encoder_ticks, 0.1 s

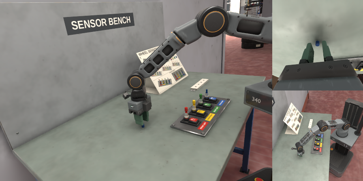R joints 27 65 64 0 51 33, 578 -266 37, 0 0 -100, -87 -50 0, 28. Torso joints 545. Base. Camera 794 404 435, -28 -90 -34, -93 34 -13
2358,2788,2778,2051,2626,2421,28,545,0,0,2048

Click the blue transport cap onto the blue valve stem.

2358,2806,2772,2051,2613,2421,28,545,0,0,2048
